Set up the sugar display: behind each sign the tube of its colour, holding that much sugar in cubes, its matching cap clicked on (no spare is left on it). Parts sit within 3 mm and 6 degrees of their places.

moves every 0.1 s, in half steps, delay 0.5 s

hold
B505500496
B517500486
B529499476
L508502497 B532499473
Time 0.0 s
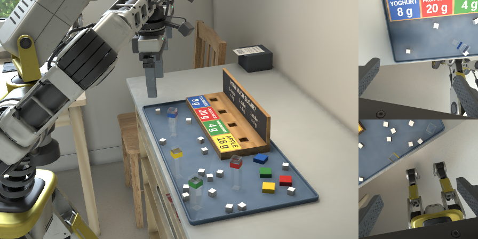C526 R478613524500600500492500400110e455570457 L480625640500600500493500400110e409582645

B523500481
L495498502
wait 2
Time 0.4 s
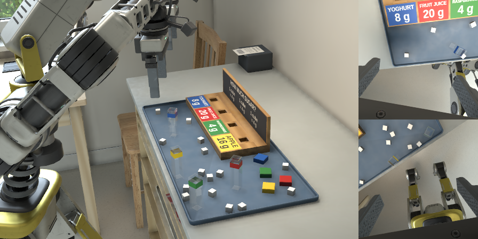C526 R480613523500600500491500400110e457570456 L484624639501600500491500400110e413582645

hold
hold
hold
hold
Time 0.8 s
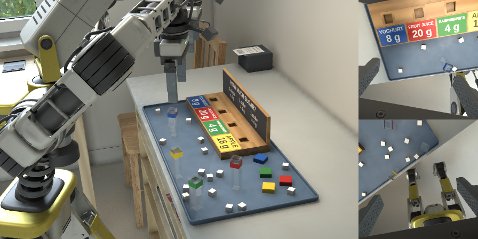C526 R490613517500600500485500401110e463571451 L500625633500600500486500401110e430582642

hold
hold
L497504497
L489514489499500502500
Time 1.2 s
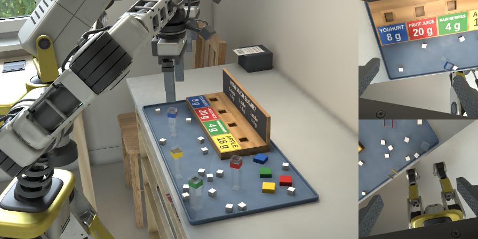C526 R490613517500600500485500401110e462570451 L499625633500600500486500401110e429582643

L480528476498502504500e492524514
L473540462497504503500e490538519
L465550448497506503500e489546521
L459552437498510504500e492550523
L458550430499512502500e498552521
L460546431501514498500e504552517
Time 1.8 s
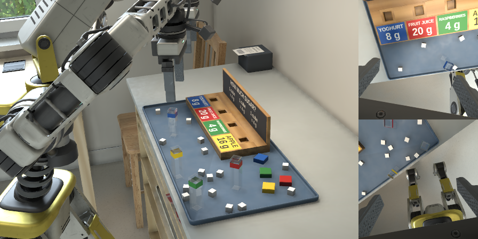C526 R490613517500600500485500401110e462570451 L499625632500600500486500401110e428583643

L464538437502514496500e507548514
L470528448502512496500e509536510
L478520465501508498500e508524506
L489510480
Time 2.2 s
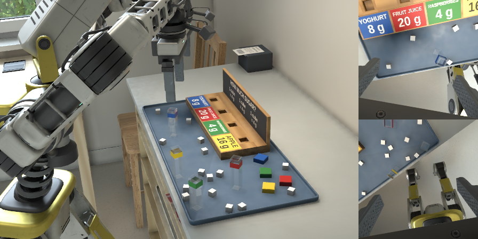C526 R490613517500600500485500401110e462570452 L493634623498600498482498402110e426592647

hold
hold
hold
R493500482 L500520500500500500460
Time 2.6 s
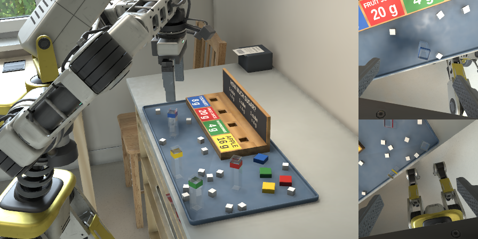C526 R490613517500600500485500401110e462570451 L484644608500600500472500404110e427602651

R482500460 L500540500500502500460
R471500431 L500560500500502500460
R463500413 L499570502500500500471
R459498402e451512410 L497564501
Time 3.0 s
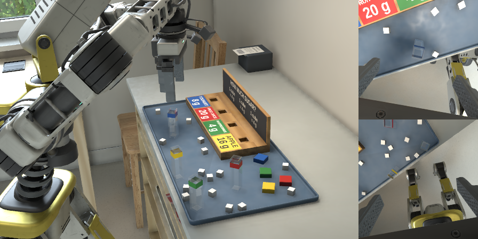C526 R490613517500600500485500401110e462570451 L482645605500600500470500405110e428604651

R456498399e444516411 L500544500
R456500399e442526412 L500522500
R457500397e440532416
R457500397e436538421
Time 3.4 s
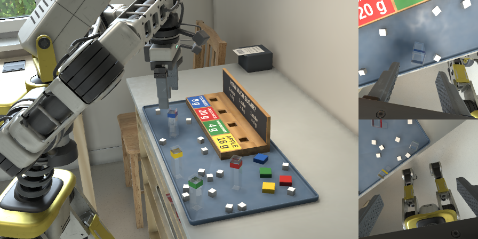C526 R485613506500600500485500401110e460571443 L482655605500600500469500405042e427602651

R457500397e433544428 L500500500
R457500397e430550435
R456498399e430552444
R461498407e434548455
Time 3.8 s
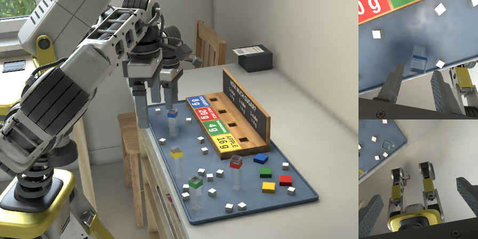C526 R476613485500600500485500401110e448575423 L482664605500600500469500405041e426602651

R466500416e427532467
R471500431e425512481
R477498447e434502492
R487498469e458498497
